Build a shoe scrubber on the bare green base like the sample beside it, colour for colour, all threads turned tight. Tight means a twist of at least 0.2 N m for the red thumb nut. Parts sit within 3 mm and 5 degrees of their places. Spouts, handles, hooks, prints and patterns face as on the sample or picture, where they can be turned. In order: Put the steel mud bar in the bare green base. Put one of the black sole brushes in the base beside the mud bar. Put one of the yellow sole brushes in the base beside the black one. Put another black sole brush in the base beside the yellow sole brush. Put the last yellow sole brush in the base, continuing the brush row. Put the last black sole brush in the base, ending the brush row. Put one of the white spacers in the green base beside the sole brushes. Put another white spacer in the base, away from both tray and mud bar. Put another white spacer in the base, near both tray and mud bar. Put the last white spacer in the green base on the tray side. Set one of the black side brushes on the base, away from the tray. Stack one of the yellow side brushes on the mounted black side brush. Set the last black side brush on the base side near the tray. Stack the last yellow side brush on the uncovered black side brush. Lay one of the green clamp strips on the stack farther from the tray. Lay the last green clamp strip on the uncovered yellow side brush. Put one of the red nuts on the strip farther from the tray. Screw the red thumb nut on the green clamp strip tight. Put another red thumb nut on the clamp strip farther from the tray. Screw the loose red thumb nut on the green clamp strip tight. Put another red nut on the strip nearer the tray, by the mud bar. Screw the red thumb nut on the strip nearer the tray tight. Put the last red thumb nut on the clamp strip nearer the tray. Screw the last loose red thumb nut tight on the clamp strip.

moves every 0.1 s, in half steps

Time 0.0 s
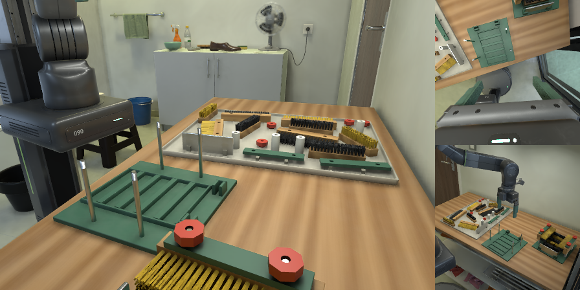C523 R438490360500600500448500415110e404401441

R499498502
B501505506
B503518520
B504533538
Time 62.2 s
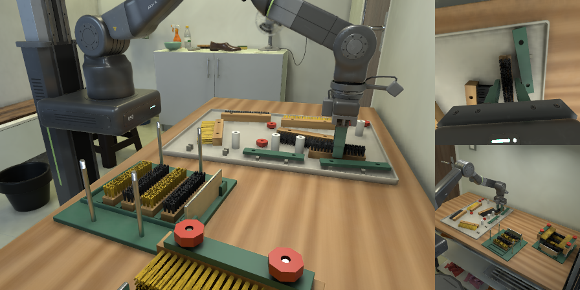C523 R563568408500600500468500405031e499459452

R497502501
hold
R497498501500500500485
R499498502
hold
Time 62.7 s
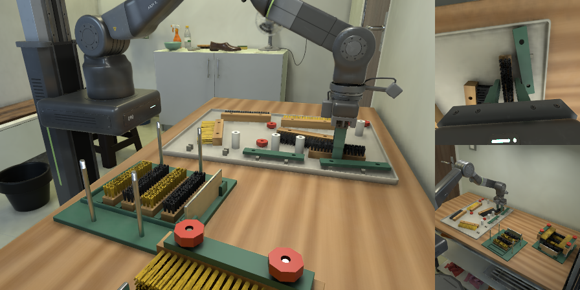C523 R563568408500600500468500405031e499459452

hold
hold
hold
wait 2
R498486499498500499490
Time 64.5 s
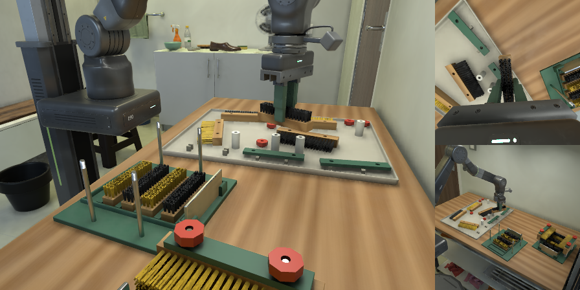C523 R530544399501600500429501430023e475430450

R407474476499536502500
R407476476500536500500
R407476476500538500500
R407474476499538502500
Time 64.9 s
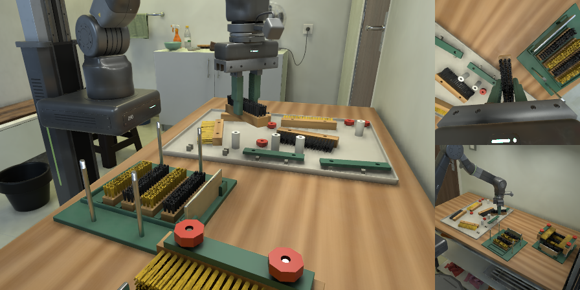C523 R507538392501600500410500456023e463422449

R407476476499536502500
R407482476500536500500
R407488476500538500500
R409494477502538501500
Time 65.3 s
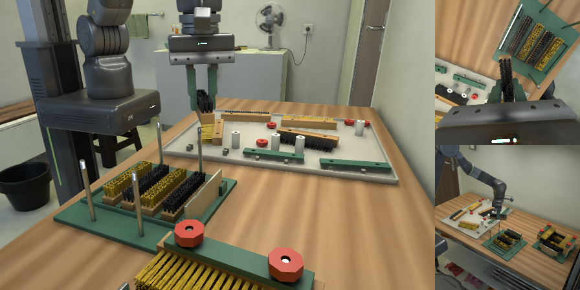C523 R486535387501600500401501484023e451416447

R409498477500536500500
R407498476499536502500
R407498478499536502500
R408498478500536500500
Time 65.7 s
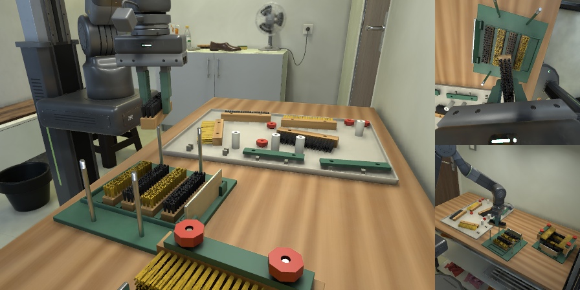C523 R466535381500600500401500512023e442413445

R413502478500536500500
R425518482499530502500
R441540485499524502500
R454568489499518502500
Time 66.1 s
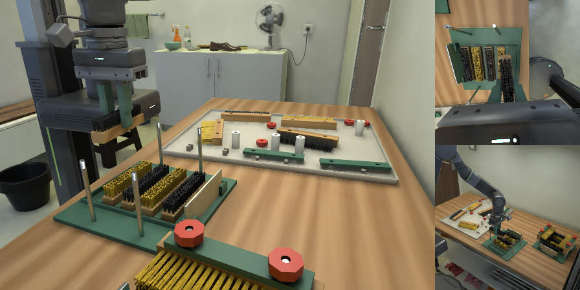C523 R451541377500600500406500533023e436414440

R462586491500514500500
R476584495500510500500
R487572498
R496550503498502499500
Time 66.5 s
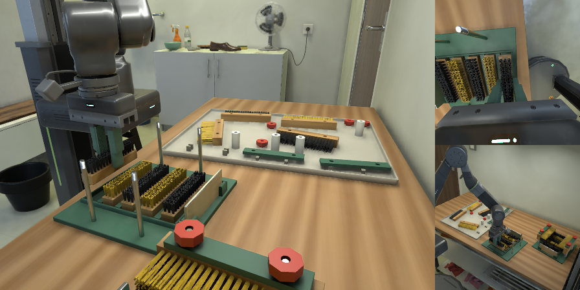C523 R446559376500600501408500539023e439423428

R499530502
R499512502
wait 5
R501498503
hold
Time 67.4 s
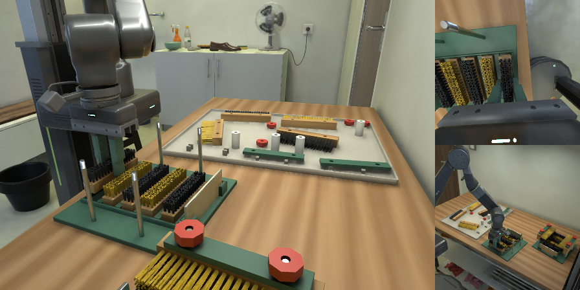C523 R446562376500600500408500539023e440425425

hold
hold
R500508500
R498516499499500502500
R498516499
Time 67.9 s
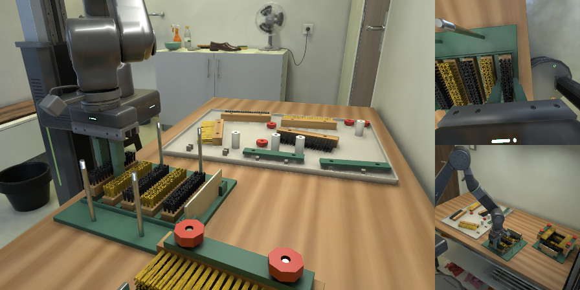C523 R446564375500600500408500539023e441426424

R499514502
R501512503
R501510503
R499504502
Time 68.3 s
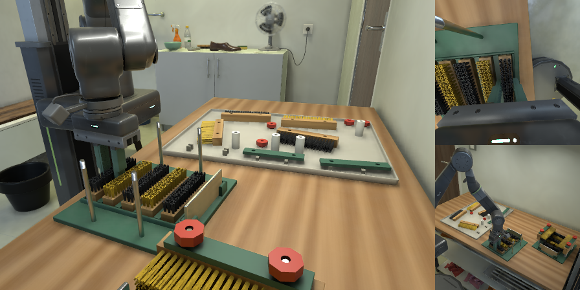C523 R446567375500600500408500539023e442428422

hold
hold
R499500502500500500510
R499500502500500500508
hold
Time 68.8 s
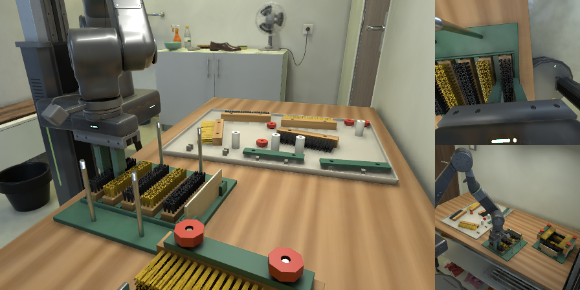C523 R446567375500600500408500539024e442428422

hold
hold
hold
hold
hold
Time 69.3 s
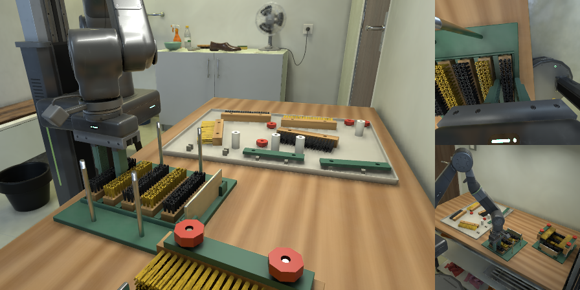C523 R446567375500600500408500539031e442428422

R499488502
R499474502
R501454503
R506436507500498500500
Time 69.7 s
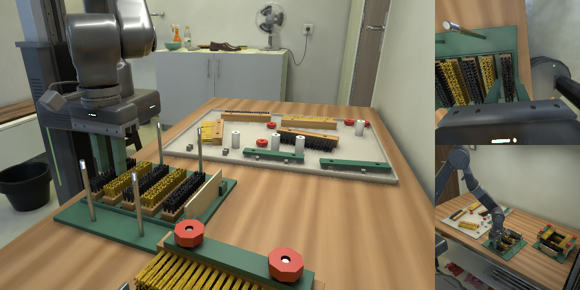C523 R447560376500600500408500539031e440425425

R521426521498492499500
R538424536500486500503
R550426544500482500500
R556432549500480500500
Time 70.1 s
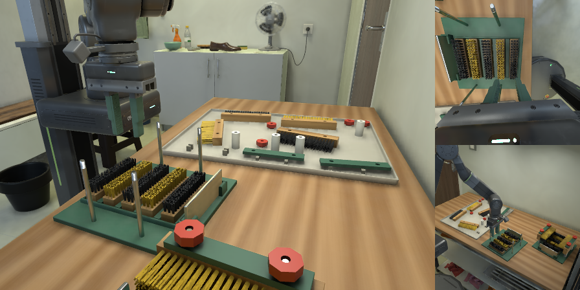C523 R456544383500600500404500528034e439415439

R563448554500478500500
R567466559500476500500
R572486563502474501500
R576500567500474500500
